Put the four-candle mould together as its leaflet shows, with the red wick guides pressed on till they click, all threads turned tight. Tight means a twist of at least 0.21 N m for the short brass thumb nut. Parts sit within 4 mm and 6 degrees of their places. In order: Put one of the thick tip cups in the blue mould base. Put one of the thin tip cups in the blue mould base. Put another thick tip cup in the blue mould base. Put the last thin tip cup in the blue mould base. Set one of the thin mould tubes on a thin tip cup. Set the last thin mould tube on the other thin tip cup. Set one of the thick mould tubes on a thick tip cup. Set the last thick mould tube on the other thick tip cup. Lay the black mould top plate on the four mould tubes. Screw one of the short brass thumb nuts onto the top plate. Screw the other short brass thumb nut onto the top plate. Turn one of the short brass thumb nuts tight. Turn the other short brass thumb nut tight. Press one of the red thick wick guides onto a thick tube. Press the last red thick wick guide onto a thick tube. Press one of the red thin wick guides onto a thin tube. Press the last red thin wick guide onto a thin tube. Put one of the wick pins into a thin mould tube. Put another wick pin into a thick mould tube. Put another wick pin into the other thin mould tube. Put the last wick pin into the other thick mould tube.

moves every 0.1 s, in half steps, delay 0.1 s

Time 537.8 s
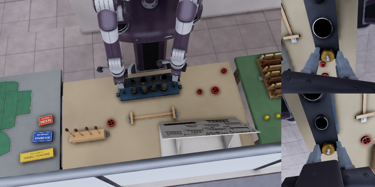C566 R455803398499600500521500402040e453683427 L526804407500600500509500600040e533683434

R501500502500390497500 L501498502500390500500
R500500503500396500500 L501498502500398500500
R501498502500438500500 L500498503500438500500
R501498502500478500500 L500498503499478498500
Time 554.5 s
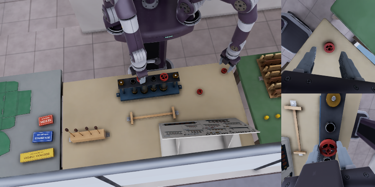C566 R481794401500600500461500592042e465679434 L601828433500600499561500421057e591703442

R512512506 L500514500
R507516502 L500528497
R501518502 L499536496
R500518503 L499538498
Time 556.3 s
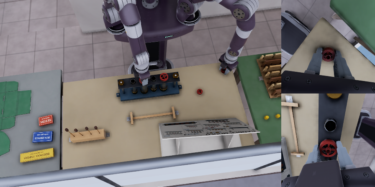C566 R484801402500600500461501592042e469683430 L601839433500600499561500421030e593713440

hold
hold
R495510504
R495504504
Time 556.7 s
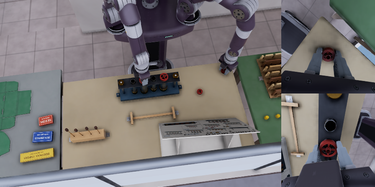C566 R484801402500600500461501592042e469683430 L601839432499600499561500421030e593713440

R495498504 L497498500
R496494505
R498494504500500500500
hold
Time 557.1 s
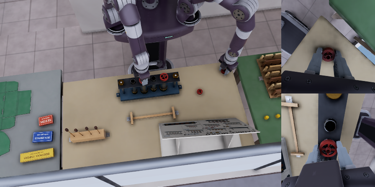C566 R484801402500600500461500592042e469683430 L601839432500600499561500421030e593713440

hold
R497494502500500500511
hold
hold
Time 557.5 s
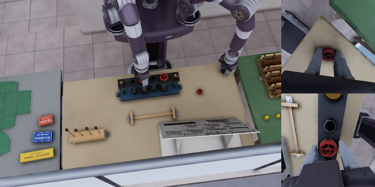C566 R484800402500600499461501592053e469683431 L601839432500600499561500421030e593713440

hold
R498484501 L494484499
R498458501 L489458498
R490448493 L471436494
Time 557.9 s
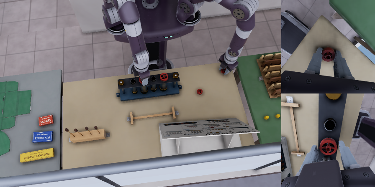C566 R484798402500600500461500592053e468682432 L601837432500600499561500421030e592712440

R473454480 L445426486
R453476460502500499486e487494502 L424428479e447428470
R438502441e486506491 L415434474e439434466
R430520430e486518481 L413440470501500502500e426442478
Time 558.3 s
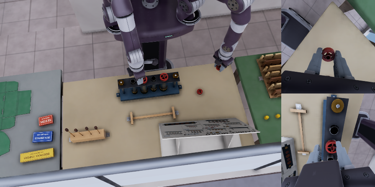C566 R477790396501600500461501592039e463678435 L588822429501600499561499421030e583697437

R423526428e482524479 L408442471e418446484
R422530429498502501500 L408442474501500502500e413448498
R426540431 L408442474e408452517
R430552437 L408438471
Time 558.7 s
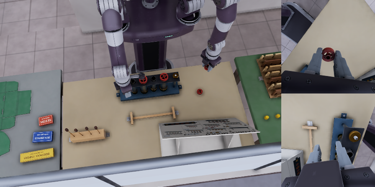C566 R461796380501600500462500592039e456686426 L568810423500600500562500421030e567685433

R439560446 L407442472
R452558456 L405444474
R466548468 L405444474
R478530481 L405446474
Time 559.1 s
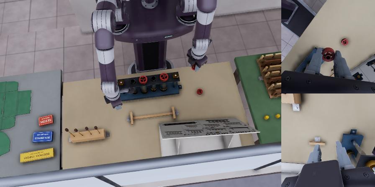C566 R450808368501600501462500592039e450697413 L548797417501600500562499421030e548676440

R491512494 L402452473
Re498490477 L400462473501500502500
R501500502e500486480 L397476470e475498504
Re501490484 L394492469e451514482
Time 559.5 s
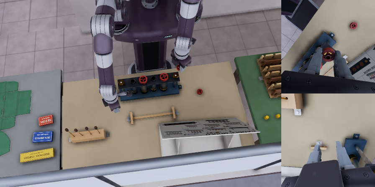C566 R448810367500600500462501592039e448700410 L527788411502600500562499421030e537672446

L393506468
L396518471
L401528474
L416530478
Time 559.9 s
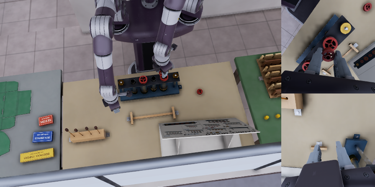C566 R448811366500600500462501592039e448699408 L505790404502600501562500421030e525676441

L438526484
L463518490
hold
hold
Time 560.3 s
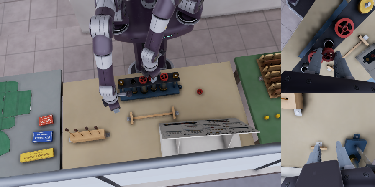C566 R448811366500600499462501592039e448699408 L493795401501600501562500421030e516683436

L502498503
hold
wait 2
R504496502 L504500505
hold
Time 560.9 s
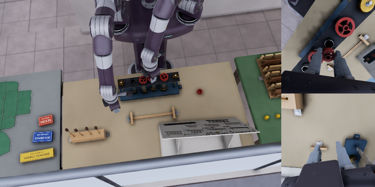C566 R448811366500600499462501592039e448699408 L493795401500600500562500421030e516683436

hold
hold
L510502507
L518506514
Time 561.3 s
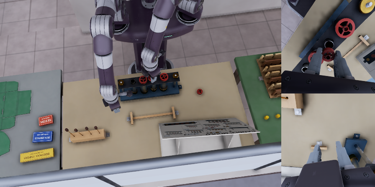C566 R448811366500600499462501592039e448699408 L493796401500600500562500421030e516683436

L515510514
L510512510
L505514504
L502518503
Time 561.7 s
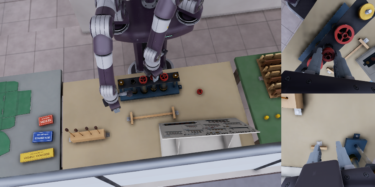C566 R448811366500600499462501592039e448699408 L496798403500600500562500421030e517683436

L501520504
L500518503
L501516502
L502520503
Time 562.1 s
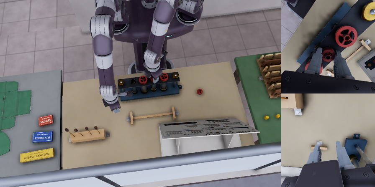C566 R448811366500600499462501592039e448699408 L496802403500600500562500421030e516685434

L502520503
R502500499
hold
hold
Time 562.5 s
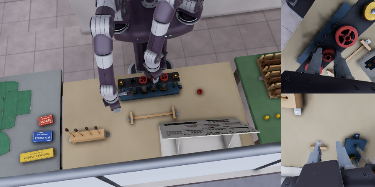C566 R448811367500600499462501592039e448699408 L496802403500600500562500421030e515686433

L502510503
L502504503
L502498503
L502494503
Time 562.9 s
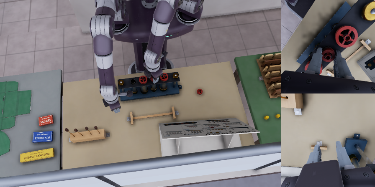C566 R448811366500600499462501592039e449699408 L496802403500600500562500421030e516686434

hold
hold
hold
L501494504500500500511
hold
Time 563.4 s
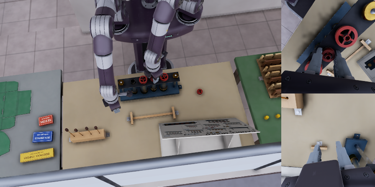C566 R448811366500600499462501592039e448699408 L496802403500600500562500421030e516685434

hold
hold
L503496500
L503476500
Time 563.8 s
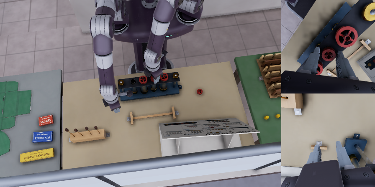C566 R448811366500600499462501592039e448699408 L496801404500600500562500421041e516685434

L504456502
L508446504
L519452506500500500516
L534472505
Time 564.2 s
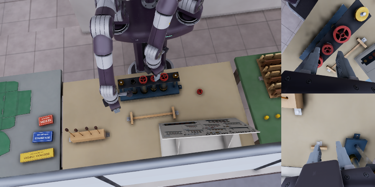C566 R448811366500600499462501592039e448699408 L497792404500600500561500421047e519680438

L548492507
L562504509500502500500
L570504510
L562498509
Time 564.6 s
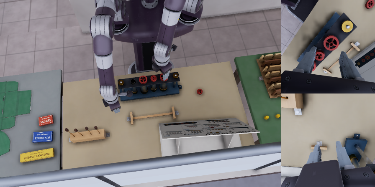C566 R448811366500600500462501592039e448699408 L508791405499600500561500421057e525677440

L545494506
L524496505
hold
hold
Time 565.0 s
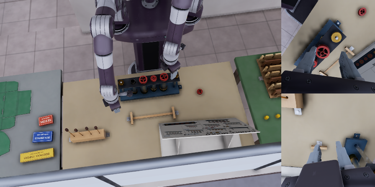C566 R448811366500600499462501592039e448699408 L516790405499600500561500421057e530675441

L500498503
hold
R501490502e501500502 L501492502e499492498
R501478502e500500503 L501480502e499480496
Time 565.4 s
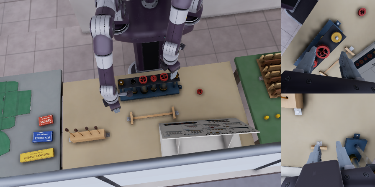C566 R448811366500600500462501592039e448699408 L516790405500600500561500421057e530675442

R501466504e499466496 L501466502e499468498
R501454504e499448488 L500456503e499458498
R501446502e500444493 L501446502e499448498
R501438502e501444502 L501438502e502444503
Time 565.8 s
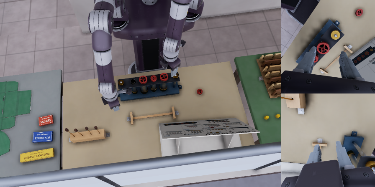C566 R448802366500600499462501592039e449692408 L516782405500600500561500421057e530668442

R501442502e500448503 L502444503e504450505
R501452504e500458500 L501454504e501458502
R501458504e499462498 L500458503e499460498
R500456500e499460498 L501456502e499458498
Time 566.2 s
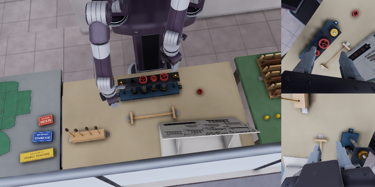C566 R448791366500600499462501592039e449681409 L516771406500600500561500421057e531657443

R501456502e499458498 L501456502e502458499
R501460504e500462497 L501460502e500460497
R501456502e500460500 L501458502e499460498
R501456502e499460498 L502458503e499460498
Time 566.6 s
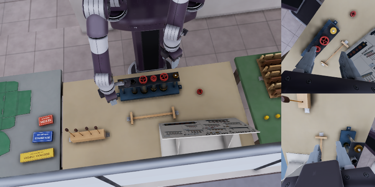C566 R448782366500600500462501592039e449671409 L516761405500600500561500421057e530648442

R501462502e499464496 L501462504e499462496
R500474503e500472493 L500474503e496468488
R501486502 L501486502
hold
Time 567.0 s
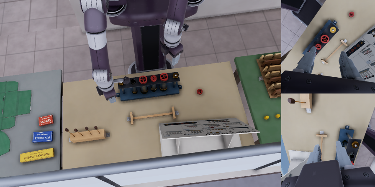C566 R448775366500600500462501592039e448663408 L516755405500600500561500421057e530640441

hold
hold
hold
hold
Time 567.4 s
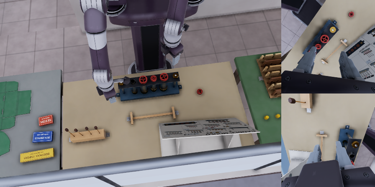C566 R448775366500600499462501592039e449663408 L516755405500600500561500421057e530639441

B503493501
B509480502
B514469503
R486504495 B516464503
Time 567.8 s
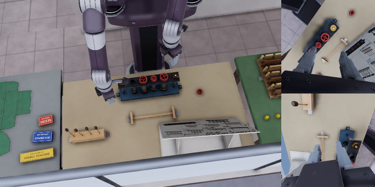C566 R445774364500600499461501592039e445663406 L513754403499600499561500421057e527639439

B514469503
B509481502
hold
hold
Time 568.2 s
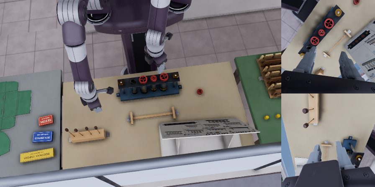C566 R432776355501600500461500592039e434663398 L499755395501600500562500421057e515639432

hold
hold
hold
hold
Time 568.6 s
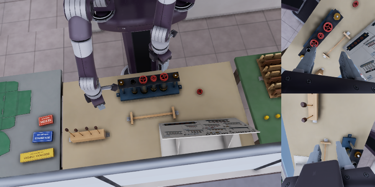C566 R435775357500600499461501592039e434663398 L503754397499600499562500421057e516639433

hold
hold
hold
R500498503 L506502505
